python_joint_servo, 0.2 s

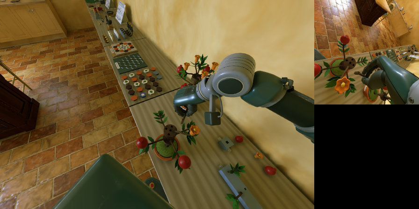R joints 85 25 -74 121 88 -77 -6, 374 84 1229, 16 -15 -97, -13 98 -18, 3, tips 15 37 124, 23 56 125, 6 55 125, -10 42 56, -22 41 51. Torso joints 882. Base. Camera 116 39 1596, 50 34 -79, 56 -83 0
arm.servo_j([1.483, 0.444, -1.290, 2.105, 1.533, -1.345, -0.111])
arm.gripper.move(0.003)
arm.move_thumb(0.015, 0.037, 0.124)
arm.move_index(0.023, 0.056, 0.125)
arm.move_middle(0.006, 0.055, 0.125)
arm.move_ring(-0.010, 0.042, 0.056)
arm.move_little(-0.022, 0.041, 0.051)
torso.move(0.882)
base.move(0.000, 0.000, 0.000)

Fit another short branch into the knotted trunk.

arm.servo_j([1.471, 0.365, -1.336, 2.091, 1.487, -1.312, -0.092])
arm.gripper.move(0.000)
arm.move_thumb(0.017, 0.050, 0.120)
arm.move_index(0.022, 0.048, 0.122)
arm.move_middle(0.006, 0.048, 0.122)
arm.move_little(-0.021, 0.041, 0.051)
